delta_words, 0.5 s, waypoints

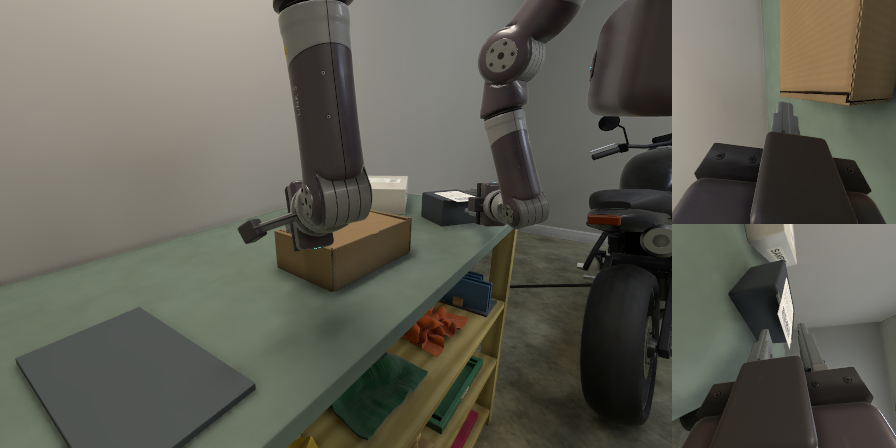R 341 208 842, -5 16 99, 1 -99 16, 38. L -74 172 554, -33 41 85, 14 91 -39, 0. Base. Camera 285, -1 30 96, 100 2 0

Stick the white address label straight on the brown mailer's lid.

R left 9 down 3 away 27 cw 1 close 38 L away 1 open 1 B500500500
